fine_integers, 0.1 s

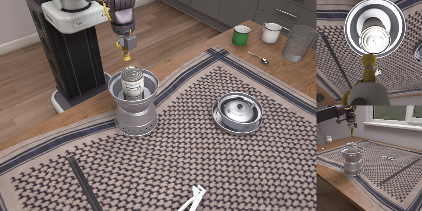R 723 -140 299, 0 0 -100, 0 100 0, 40. Camera 1305 -492 774, -54 45 -71, 64 77 0
72326,-13964,29867,10,31391,-15,4000

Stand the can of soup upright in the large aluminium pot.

72329,-13962,32758,7,31416,-1,4000
